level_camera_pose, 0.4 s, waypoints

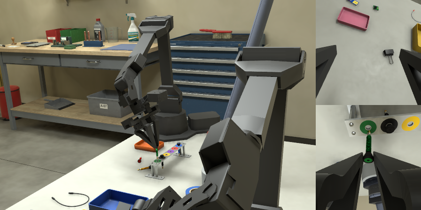R -35 450 1163, 41 87 -26, 54 0 84, 11. L -88 352 494, -71 57 42, 35 -24 91, 66. Camera 551, -2 27 96, 100 6 0
R491612541541587474554500584011 L478588374429557542535476591066

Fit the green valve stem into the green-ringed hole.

R491613541541587473553501585001
